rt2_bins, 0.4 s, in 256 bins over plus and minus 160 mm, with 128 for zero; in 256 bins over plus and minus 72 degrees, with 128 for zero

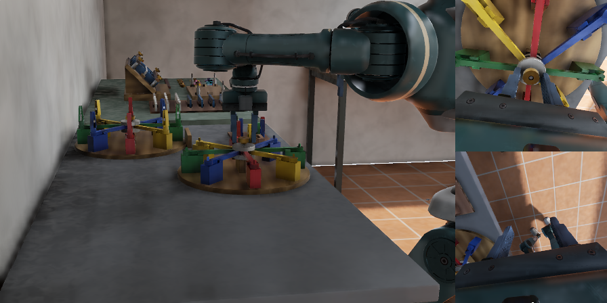R 499 -235 178, 1 0 -100, -46 -89 0, 69. L 495 180 97, 0 0 -100, -58 -82 0, 38. Base. Camera -636 1100 427, 77 -59 -24, -61 -79 0

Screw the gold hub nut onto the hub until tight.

0 128 128 128 128 128 128 95 129 128 129 128 128 140 166 128 128 128
